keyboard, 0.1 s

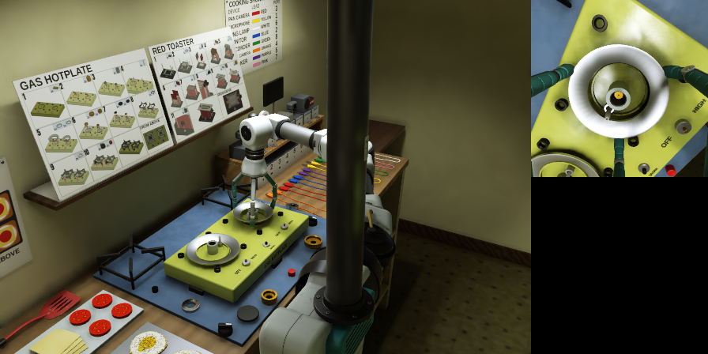R -48 819 1399, -4 100 2, 85 5 -52, 126, tips 0 -73 200, 59 34 199, -59 33 200. Base. Camera 914, 0 44 90, 100 1 0

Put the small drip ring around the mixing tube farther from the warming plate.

> f4 x15
